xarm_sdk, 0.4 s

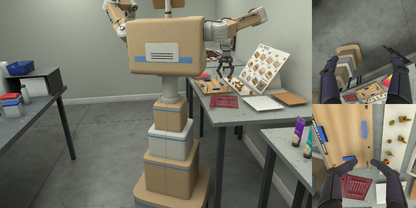R 319 -300 928, 0 0 -100, 30 -96 0, 31, tips 0 -24 146, 0 24 146. L 392 429 1130, 0 0 -100, 99 -12 0, 126, tips 0 75 146, 0 -74 147. Base. Camera -1276 -420 1412, 85 35 -40, 35 -93 -6
right.set_servo_cartesian([319.0, -300.1, 928.0, -179.9, -0.1, 17.2])
right.set_gripper_position(207)
right.move_thumb(0.0, -23.7, 145.8)
right.move_index(0.0, 23.6, 146.4)
left.set_servo_cartesian([392.0, 428.7, 1130.2, -179.9, 0.0, 83.3])
left.set_gripper_position(850)
left.move_thumb(0.0, 74.6, 146.0)
left.move_index(0.0, -74.0, 146.6)
base.move(0.0, 0.0, 0.0)

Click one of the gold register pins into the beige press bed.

right.set_servo_cartesian([382.1, -368.6, 909.1, -179.9, -0.3, 6.0])
right.set_gripper_position(148)
right.move_thumb(0.0, -19.5, 144.7)
right.move_index(0.0, 16.8, 144.8)
left.set_servo_cartesian([392.3, 428.3, 1130.3, -179.9, 0.0, 83.3])
base.move(-0.1, 0.0, 0.0)
